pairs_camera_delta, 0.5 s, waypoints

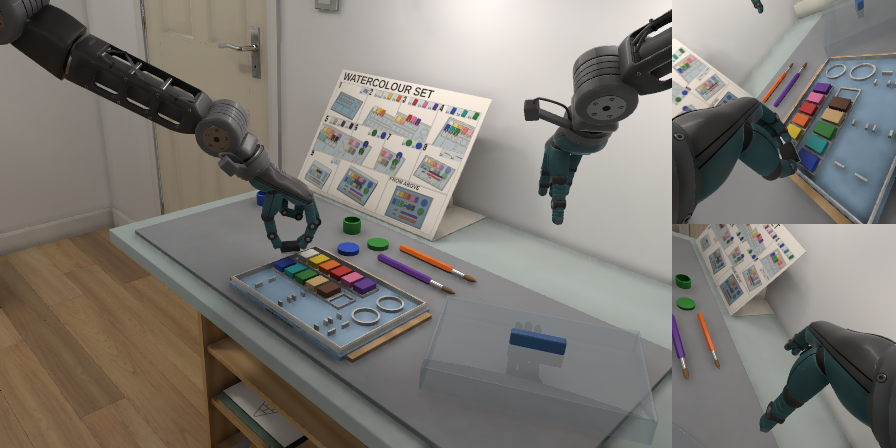R 329 -34 904, -3 92 40, 19 -39 90, 96, tips 15 -12 123, 21 106 124, 4 106 125, -13 107 122. L -79 28 1022, -3 92 40, -98 6 -21, 27, tips 15 -26 124, 23 -68 125, 6 -68 125, -10 -41 57. Base. Camera 507, 3 -91 -41

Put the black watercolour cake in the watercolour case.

R: position x=+0 y=+0 z=+0 | L: position x=+60 y=+33 z=-74 rotation rx=+1.1 ry=-20.7 rz=-9.3 grip=-15 thumb thumb_x=+1 thumb_y=-14 thumb_z=-4 index index_x=-1 index_y=+7 index_z=-2 middle middle_x=+0 middle_y=+6 middle_z=-2 ring ring_x=+0 ring_y=+0 ring_z=-1 | base forward=+0 left=+0 turn_left=+0.0
